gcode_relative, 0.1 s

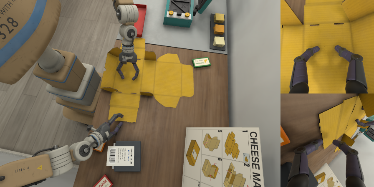R 449 -211 27, 34 67 -67, -5 72 69, 27, tips 0 -21 145, 0 23 147. L 419 28 18, 8 -57 -81, -99 -14 0, 42, tips 0 29 146, 0 -30 146. Base. Camera 584 -284 724, -10 32 -94, 97 25 -2

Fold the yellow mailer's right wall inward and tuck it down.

T1 G91 G1 X0.0 Y0.0 Z0.0 A0.0 B0.0 C0.0 S31.6
T1 M100 (thumb) 0.0 -1.5 0.0
T2 G91 G1 X0.0 Y0.0 Z0.0 A0.0 B0.0 C0.0 S55.2
